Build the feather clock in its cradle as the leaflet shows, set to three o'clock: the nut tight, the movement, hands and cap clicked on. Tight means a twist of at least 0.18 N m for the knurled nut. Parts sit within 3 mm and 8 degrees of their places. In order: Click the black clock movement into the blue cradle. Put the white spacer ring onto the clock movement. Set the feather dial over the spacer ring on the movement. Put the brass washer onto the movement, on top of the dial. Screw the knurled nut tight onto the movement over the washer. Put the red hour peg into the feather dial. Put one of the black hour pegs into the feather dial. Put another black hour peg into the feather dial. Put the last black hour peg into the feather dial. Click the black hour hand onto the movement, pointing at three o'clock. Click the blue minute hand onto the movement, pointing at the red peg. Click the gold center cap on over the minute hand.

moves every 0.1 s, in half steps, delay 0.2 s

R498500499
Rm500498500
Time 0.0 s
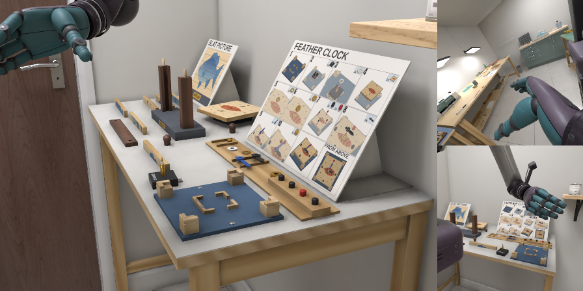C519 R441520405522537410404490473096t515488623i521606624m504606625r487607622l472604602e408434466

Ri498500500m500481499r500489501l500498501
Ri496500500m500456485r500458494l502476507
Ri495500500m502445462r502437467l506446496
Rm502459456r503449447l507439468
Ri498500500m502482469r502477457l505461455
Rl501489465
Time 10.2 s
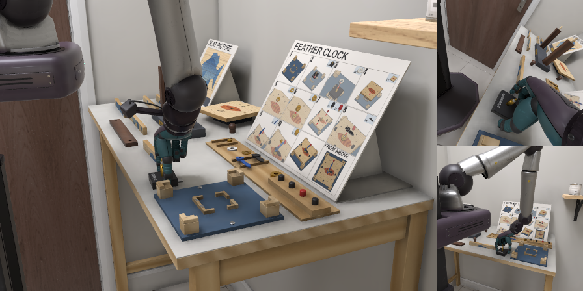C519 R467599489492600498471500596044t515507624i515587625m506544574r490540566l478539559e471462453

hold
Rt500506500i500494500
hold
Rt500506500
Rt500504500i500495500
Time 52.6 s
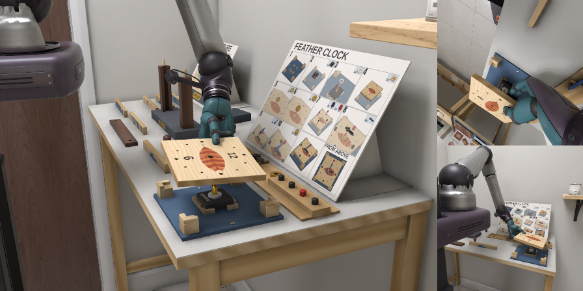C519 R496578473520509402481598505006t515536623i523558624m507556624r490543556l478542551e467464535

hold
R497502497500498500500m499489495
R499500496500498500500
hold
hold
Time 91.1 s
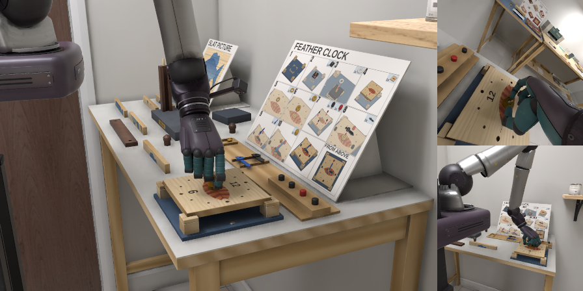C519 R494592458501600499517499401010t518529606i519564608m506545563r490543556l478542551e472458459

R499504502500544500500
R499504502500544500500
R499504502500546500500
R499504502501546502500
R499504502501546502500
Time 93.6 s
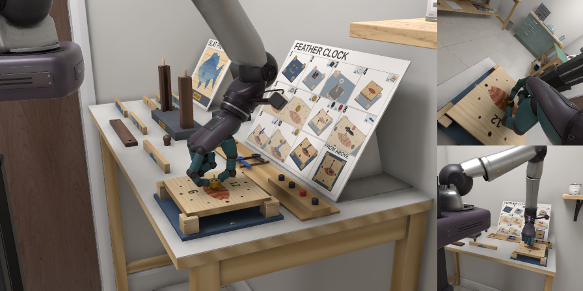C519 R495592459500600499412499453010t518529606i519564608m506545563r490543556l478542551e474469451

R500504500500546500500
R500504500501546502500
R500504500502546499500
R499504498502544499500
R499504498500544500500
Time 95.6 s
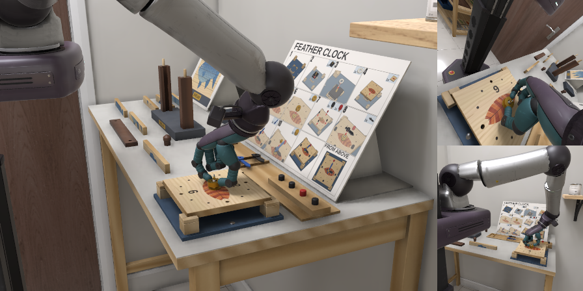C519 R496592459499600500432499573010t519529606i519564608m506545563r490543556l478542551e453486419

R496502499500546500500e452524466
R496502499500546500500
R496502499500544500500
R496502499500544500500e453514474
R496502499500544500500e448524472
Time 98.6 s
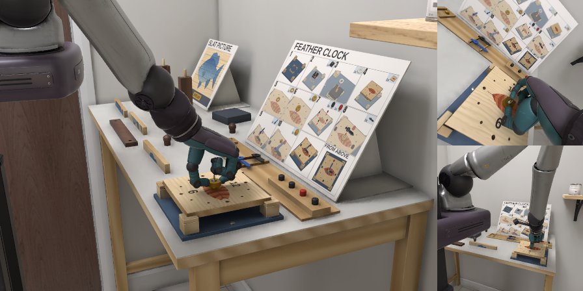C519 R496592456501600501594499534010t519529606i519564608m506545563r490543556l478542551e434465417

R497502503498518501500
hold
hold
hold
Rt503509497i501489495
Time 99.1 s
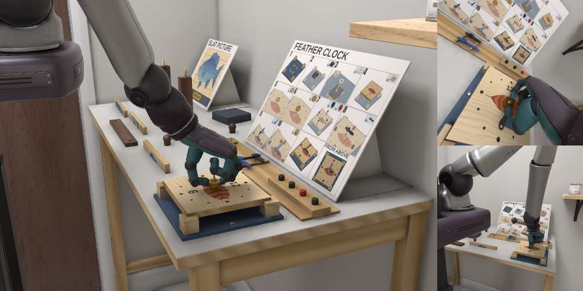C519 R496592456501600500597499525010t519529606i519564608m506545563r490543556l478542551e440461422

Rt501503499i500496498
Rt500499500i500501500
Rt500496501i500503500
Rt499495500i500504500
hold
Ri500503500m500499502r500499502l500499501
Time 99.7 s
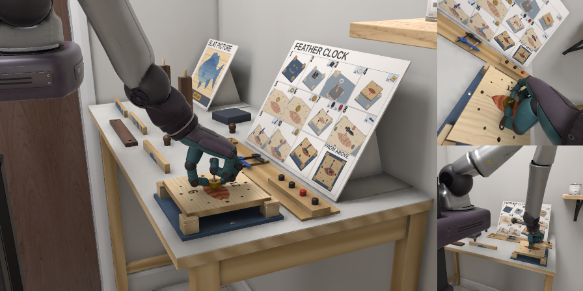C519 R495592457500600500597500525015t518526607i519567608m506545563r490543556l478542551e441461422

Ri499501500m500499506r500498504
Rm500500507r500497505l500498505
R498500501500492500500m500500506r500499506l500499504
R500500500500482500500m500500506
R500500500500476500500r500500504l501500502
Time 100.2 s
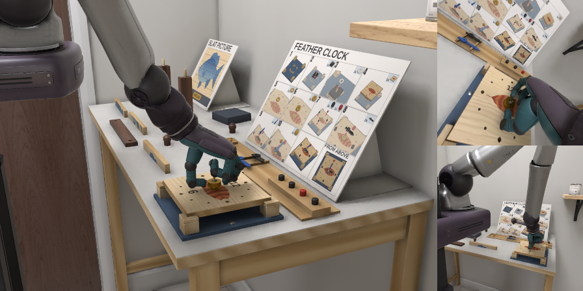C519 R495592457500600500597500525017t518524606i518569608m506544569r490540560l478540554e441462422

R501498502500468500500
R500500506500444500500m500500501r500500502l500500502
R500500506500418500500t499501500r500500501l500500502e379630408
R502498499500394500500
R503496495499382498500e424672439
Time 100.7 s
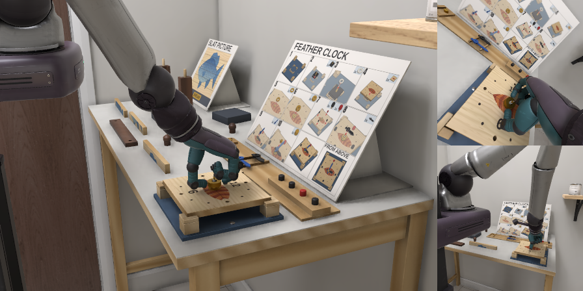C519 R496593458500600500587500550017t518524606i518569608m506544574r490540565l478539558e428473411

R501494498501372498500l501500501
R501496504502366499500
R500498508502364501500l500500501
R499498511501362502500
R496498509501362502500
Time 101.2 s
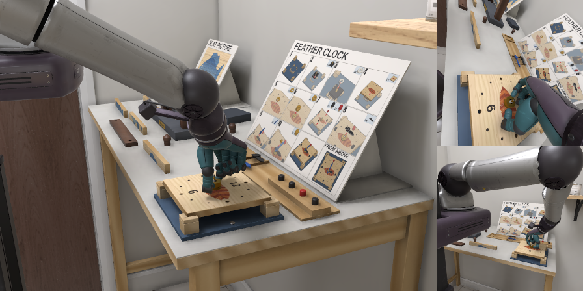C519 R496593457501600499515501599016t517525606i518569608m506544574r490540566l479539559e425500404

R496498509500362500500
R496498507501362502500
R494498508501362502500
R493498506499362502500
R493498506498362501500
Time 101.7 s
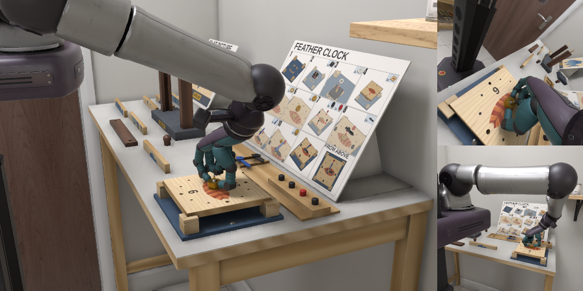C519 R496593458501600500424500565016t517525606i518569608m506544574r490540566l478539560e448502414

R495498504498362501500
R494498502498362501500
R494498500498362501500
R494498500498362501500e529456533
R496498499498362501500
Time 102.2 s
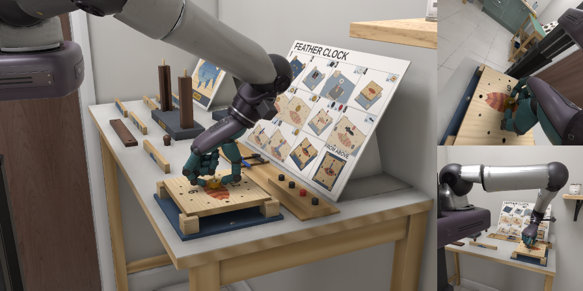C519 R495593458500600501405500470016t517525606i518569608m506544574r490540566l478539560e462495424

R496498499498362501500e504456513
R498498499500364500500
R498498499500364500500
R499498498500364500500e471438494
R498498499499364498500
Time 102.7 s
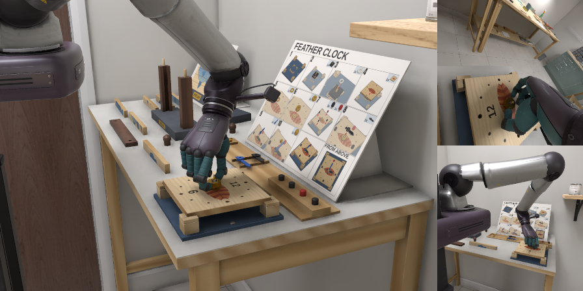C519 R495593458500600500476500403016t517525606i518569608m506544574r490540566l478539560e463484427

R498498499499364498500e446438478
R498496499499364498500e431440472
R500496500500364500500
R502498499500364500500e410450464
R501498502502364499500
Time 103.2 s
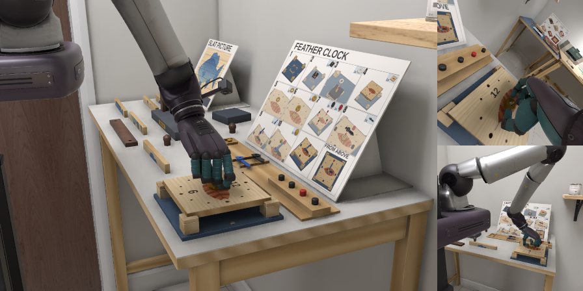C519 R495592457500600500569500428016t517525606i518569608m506544574r490540566l478539560e451471423

R500498500501364498500
R498498499502364499500
R498500499500364500500
R497500497500364500500
R499500496500364500500i499500500e445576447
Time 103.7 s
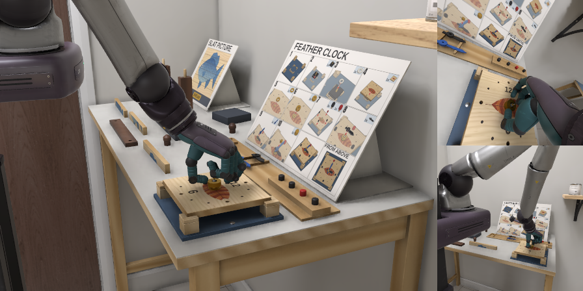C519 R496592458500600500598500521016t517525606i518569608m506544574r490540566l478539560e434467416

R500500494502364499500
R501498498502364501500e522576481
R501498502502364501500
R499496504502364501500
R499498504502380501500
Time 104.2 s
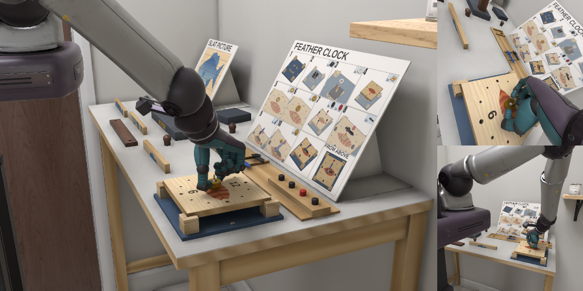C519 R496592458501600499523501597016t517525606i517569608m506544574r490540566l478539560e431482409

R499498502501406502500
R501498502501440502500
R499498502501470502500
R499498502501488502500
hold
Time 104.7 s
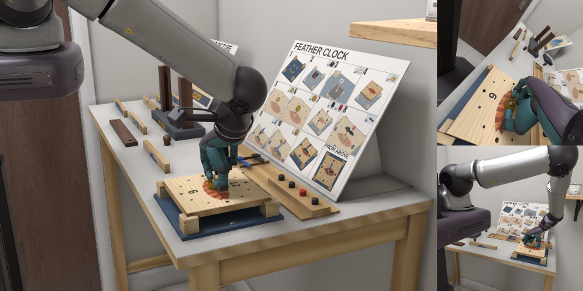C519 R496592458501600500461500592016t517525606i517569608m506544574r490540566l478539560e443488413

hold
hold
Rt501505500i501495500
hold
Rt501501500i501495499
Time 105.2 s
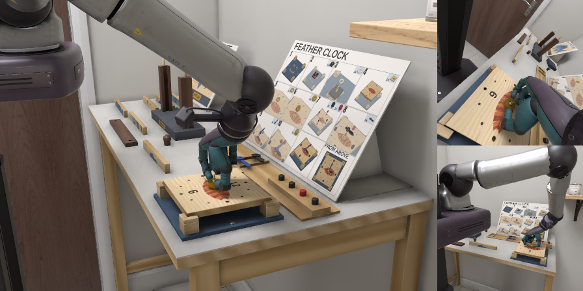C519 R496592458500600501459499591015t517526606i517568608m506544574r490540566l478539560e444488413

Rt500498500i500499500
Rt500503498i501495497m500500499r500500499l500500499
Rt500510497i501491496m500500497r500500497l501500497
R498498501t501514495i502488494
Rm500500497r500500497
R499498502500510500500t501510496i502491496m500500497r500500497l501500498
R499498502500526500500t501506498i501494498m500500497l500500498
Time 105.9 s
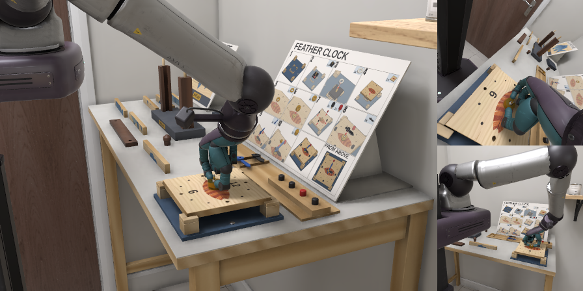C519 R496592458500600500459500591011t517528606i518564607m506544571r490540563l479539557e444488413

R498498501500556500500m500500497r500500497l500500498
R498500501500592500500t501507497i501493497m500500497r500500497l500500498
R498500499500618500500t501508496i501492496m500500497l500501498
R498500499500632500500t501510496i501490496m500500497r500501498l500501498
R498498499500636500500t502511495i502489495m500500497l500501498
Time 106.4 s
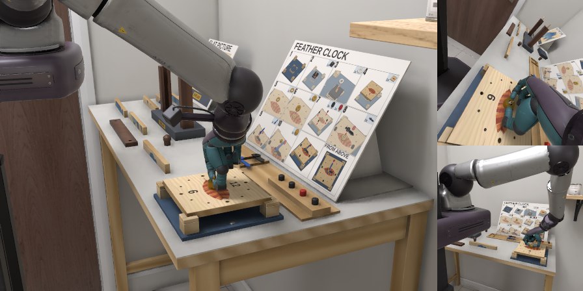C519 R496592458500600500494500600010t517528606i518564608m506544566r491540559l479540554e435484410

R498498501499638498500t502512495i502488495m500501498r499501498
R498500501499638498500t503513494r499501499
R498500501499638498500i502488494l500501499
R498500501500638500500r500502499
R498500501500640500500e581470547
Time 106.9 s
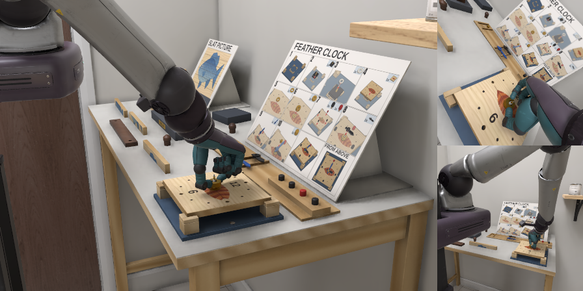C519 R496592457500600500581500559010t516529607i518563608m506545563r490541557l478541552e429470412

R498500501500638500500
R496500501498638501500
R496500501496638501500e600534542
R496500501497638503500
R497500503497638503500e585558533
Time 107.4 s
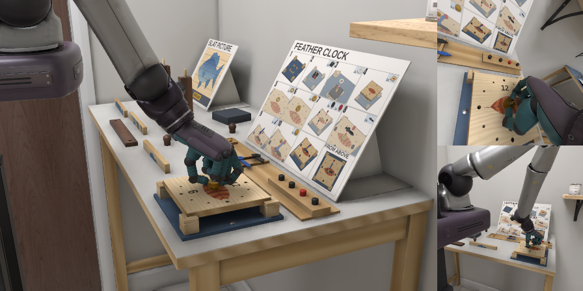C519 R495592457501600502592500462010t516529607i518563608m506545563r490543556l478542551e447469421

R497502503499638502500
R497502503498638501500e561568524
R497502503498638501500
R497500505499638502500e534566509
R497500505501638502500
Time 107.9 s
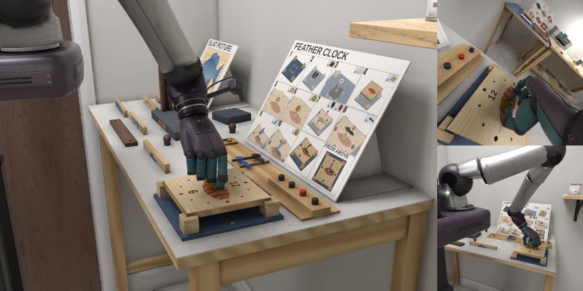C519 R495592457501600500516500401010t516529607i518563608m506545563r490543556l478542551e461481427

R499502504501638502500
R499502504501638502500e500556487
R499502504501638502500
R499502502500638500500
R501502502500638500500e464546463
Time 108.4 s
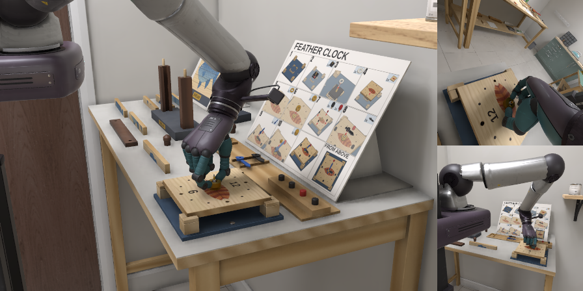C519 R495592458500600500425500434010t517529607i518563608m506545563r490543556l478542551e463493426

R501502502500638500500
R500502500502638499500
R500502500502638499500
R500500500502638499500
R500500500502638499500e400514442
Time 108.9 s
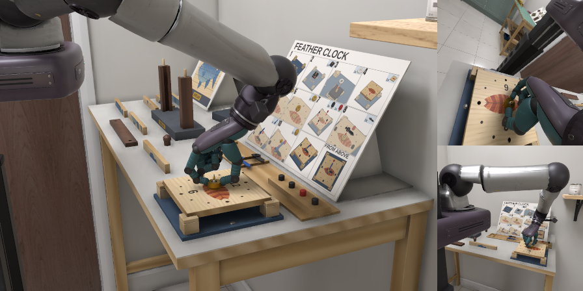C519 R495592459500600500404500529010t516529607i518563608m506545563r490543556l478542551e453500417

R500500500502638499500
R499502498502640499500
R499502498502640499500
R499502498502640499500
R498500499500638500500
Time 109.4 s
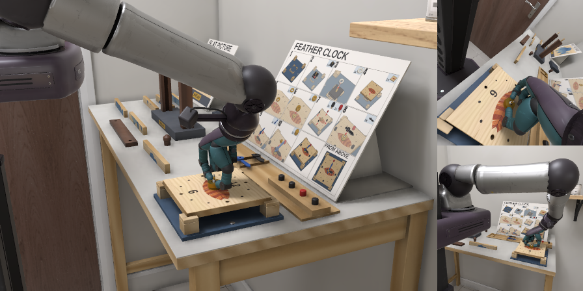C519 R496592458500600500474500596010t516529607i518563608m506545563r490543556l478542551e431500406

R498500499500638500500
R496502501500634500500t504513493i502489495
R495502504501630498500
R495502504501618498500
R496500501501596498500
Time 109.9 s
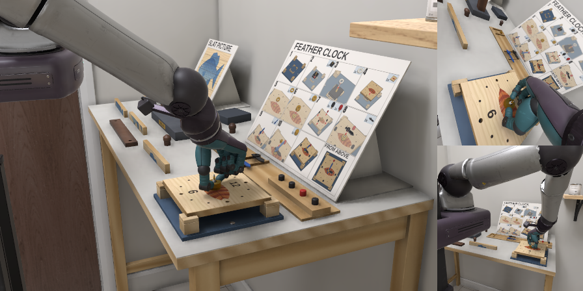C519 R496593457499600499568501574010t516529607i518563607m506545563r490543556l478542551e423479408

R498500501499568498500
R498500501498538499500
R499500502498518499500
hold
hold
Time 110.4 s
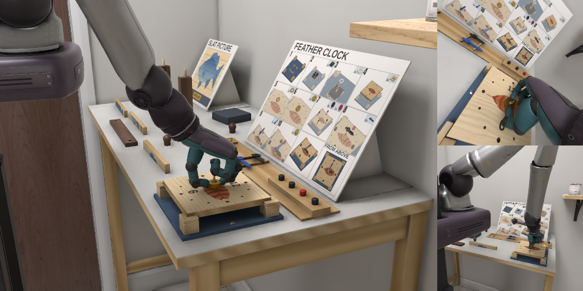C519 R496593457500600500597500526010t517529607i518564608m506545563r490543556l478542551e441461423

hold
Rt502509496i501492497
Rt500502499i500498499
Rt500498500i500501500
Rt500496501i500504500
Rt500495500
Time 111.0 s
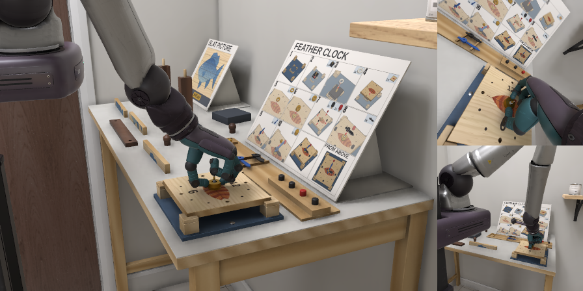C519 R495593457500600500597500524011t516529607i518564608m506545563r490543556l478542551e442461423

Rt500497500
Rt500499499i499502500m500499504r500499502l500499501
Rm500500506r500499504l500499503
R498498501500494500500m500500506r500497505l500499503
R498498501500478500500m500500506r500498506l501498506
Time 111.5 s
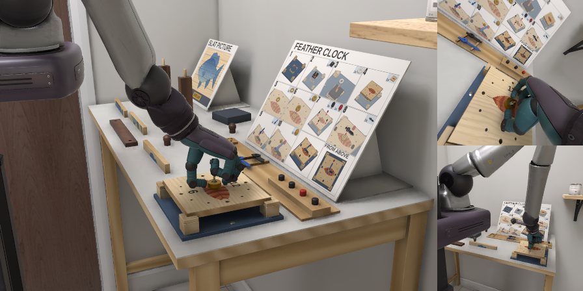C519 R496593457500600500597500525017t517524606i517569608m506544566r490542558l478541552e443461424

R499500502500456500500m500499505r500500504l500499503
R499500504500428500500m500499504r500501504l500500503
R500500500500406500500r500500502l500500502e359650389
R501498496499390498500r500500502
R500494494499378498500t500501500r500499501
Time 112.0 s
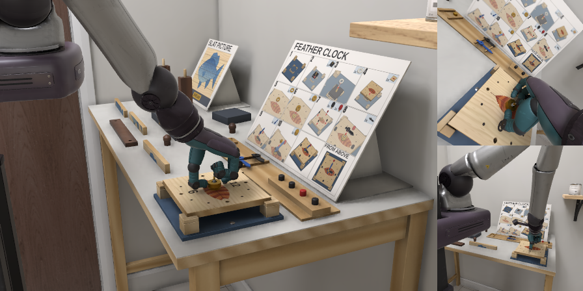C519 R496593459499600500582501558017t517524606i517569608m506543574r490541565l478540558e428474410

R500494500502370499500l501500501
R499496502502366499500
R500498506502364501500
R498500507502362501500
R498498507501362502500
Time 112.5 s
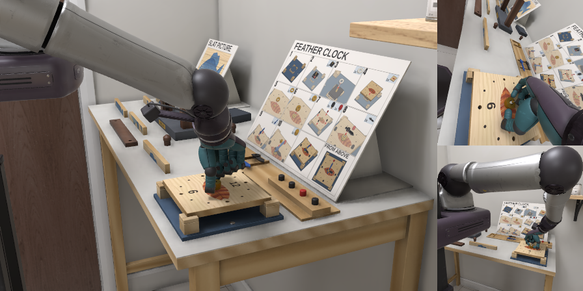C519 R496593458501600499501501600016t517525606i517569608m506543574r490540566l479539559e425501404

R496498507501362502500
R496498507498362501500e622482560
R495498506498362501500
R495498504498362501500
R495500504499362502500
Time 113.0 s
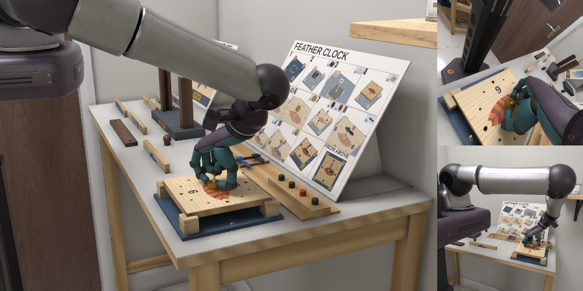C519 R495593458501600500416501554016t517525606i517569608m506543574r490540566l479539559e449501414

R494498502499362502500
R496498501498362501500e551464547
R496498501498362501500
R496498501498362501500e525462530
R498496501498362501500
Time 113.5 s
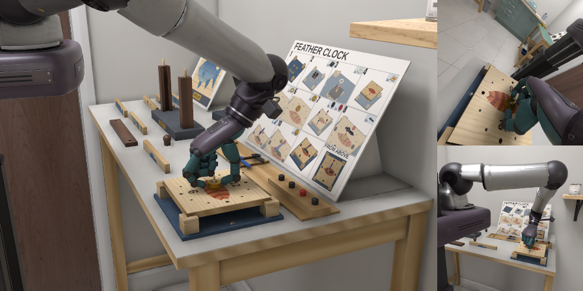C519 R495593458500600501410500457016t517525606i517569608m506543574r490540566l479539559e462495424

R498498499498362501500
R498498499500364500500e495444510
R498498499500364500500
R498498499499364498500e468442491
R498498499499364498500
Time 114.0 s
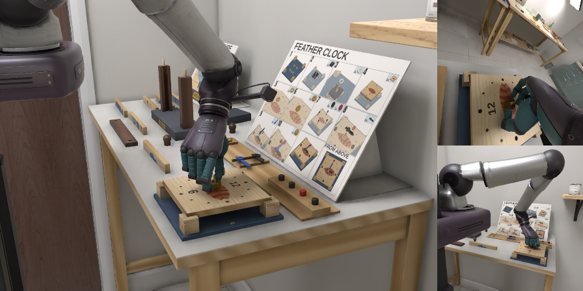C519 R495593457499600500490500401016t517525606i517569608m506543574r490540566l479539559e463484428

R498498501499364498500e443442475
R500498500500364500500
R500498500500364500500e416446464
R500498500502364499500
R499498502502364499500
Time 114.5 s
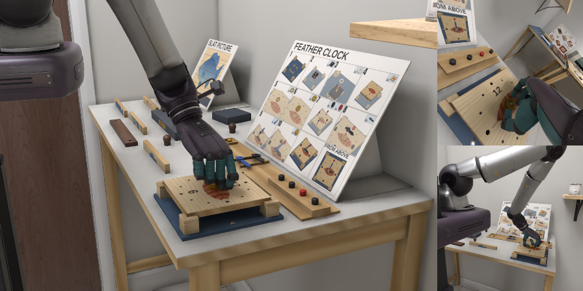C519 R496593457500600499579500439016t517525606i517569608m506543574r490540566l479539559e451471423

R498498501502364499500e404484455
R498498501502364499500
R499498498502364499500
R498500494500364500500
R498500494500364500500e450576452
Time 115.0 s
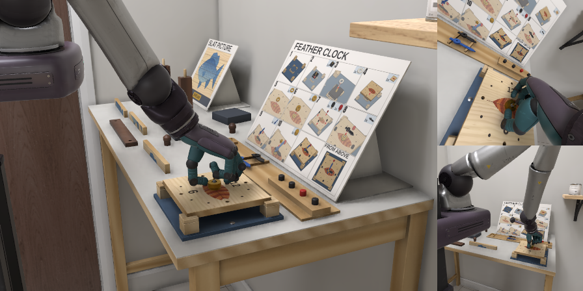C519 R496593459500600500594500535016t517525606i517569608m506543574r490540566l479539559e433468415

R500500494502364499500
R500498500502364499500
R501498502502364501500
R499498502502366501500
R501498502501384502500
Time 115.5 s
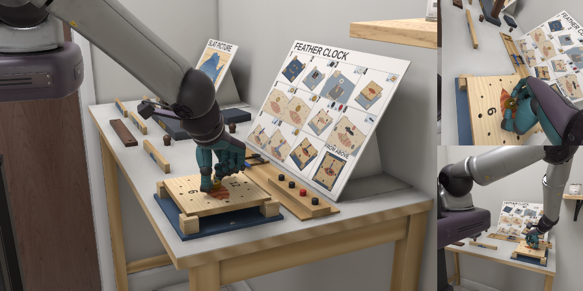C519 R496593458501600499519501598016t517525606i517569608m506543574r490540566l479539559e431483408

R501496502501412502500
R501496504501446502500
hold
R499498502
hold
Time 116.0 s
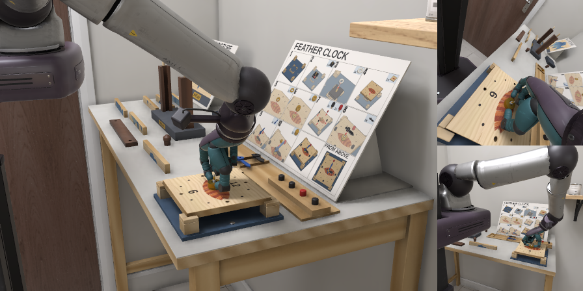C519 R496593458501600500459500591016t517525606i517569608m506543574r490540566l479539559e443489412

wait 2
Rt501505500i501495500
hold
Ri501495500
Rt500499500i500499500
Rt500504498i501495497m500500499r500500499l500500499
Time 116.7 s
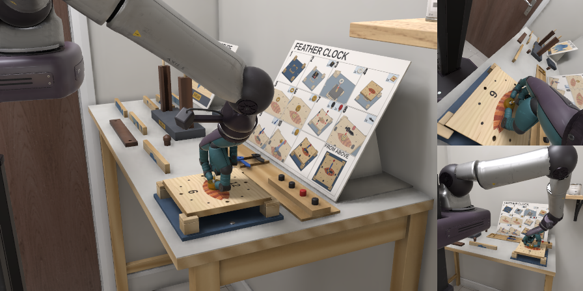C519 R496593458500600500459500591012t517528607i518565608m506543574r490540566l479539559e443489412

Rt501509496i502490495m500500497r500500497l500500497
R498500501500504500500t501513495i502488494
R498498501500520500500m500500497r500500497l501500497
R498498501500544500500t501514494i502487494m500500497r500500497l501501498
R498498501500582500500t502513495m500500497r500500497l501501498
R498500501500612500500t502511495i502489495m500500497r500500497l500500498
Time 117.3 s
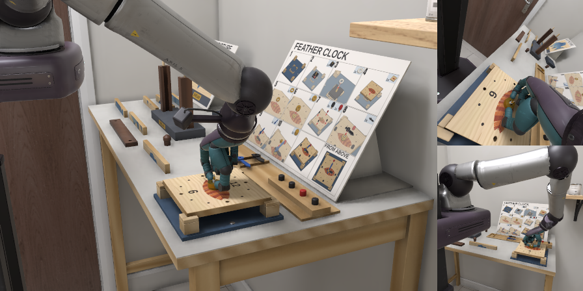C519 R496593458500600500469500595010t517528606i518564607m506543570r490540562l479540556e441488412

R498500499500630500500t502512495i502488495m500500497r500500497l500500498
R498500499500634500500t502513494i502487494m500500497l500500498
R498500501500636500500m500500497r500501498l500501498
R498500501499638498500t503513494
R498500501499638498500m500501498l500501499
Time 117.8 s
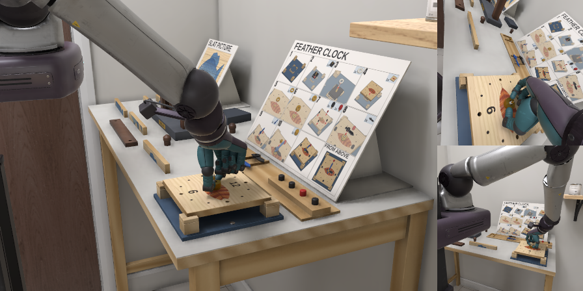C519 R496593458499600500563500578010t516528607i518564608m506543565r491540558l479541552e428478409

R498500501499638498500r499501499l500501499e560440547
R498500501500636500500
R498500501498636501500e591488548
R498500501498636501500t504513494r500502499
R496500501496638501500e598530542
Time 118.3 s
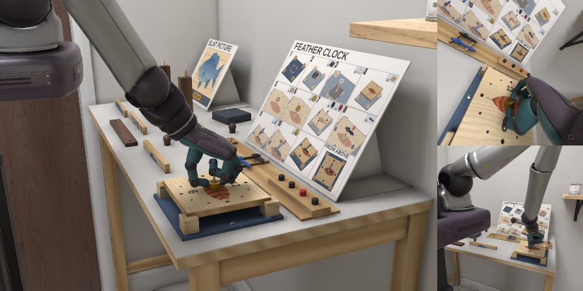C519 R495593457500600502600500497010t515528607i518563608m506544563r490541557l478542551e438467417

R496502501496638501500
R497502503499636502500e588554539
R497502503499636502500
R497502503499636502500e564564525
R497502505499638502500
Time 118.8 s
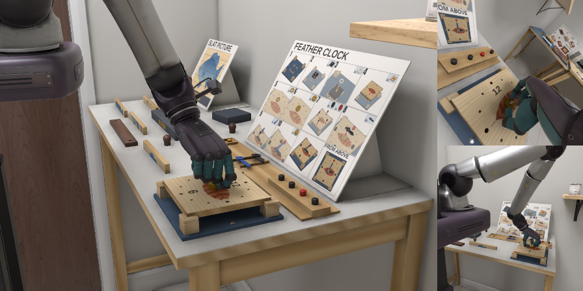C519 R495593457501600501550500414010t516528607i518563608m506544563r490543556l478542551e456475425

R497502505501638502500e536568510
R499502504501638502500
R499502504501638502500e513562496
R499502504501638502500
R499502504500638500500
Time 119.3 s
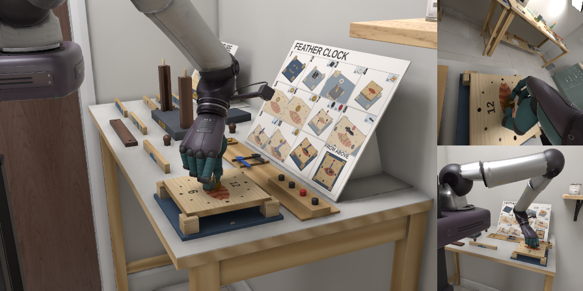C519 R494593458500600500453500412010t517528607i518563608m506544563r490543556l478542551e464488428

R501502504500636500500e479550473
R501502502500636500500
R501502502502638499500
R501502502502638499500
R501502502502638499500e428528446
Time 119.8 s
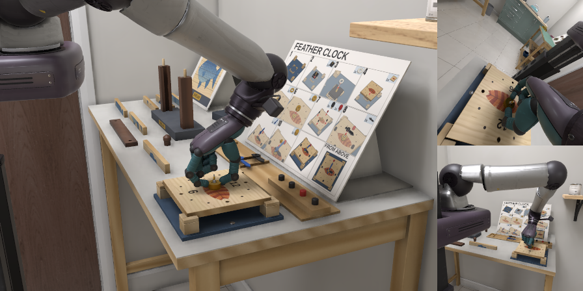C519 R495593459500600499400500492011t517528607i518563608m506544563r490543556l478542551e460498422

R502502499502638499500
R500502500502638499500
R500502500502638499500e391512442
R500502500502640499500
R499502498502640499500
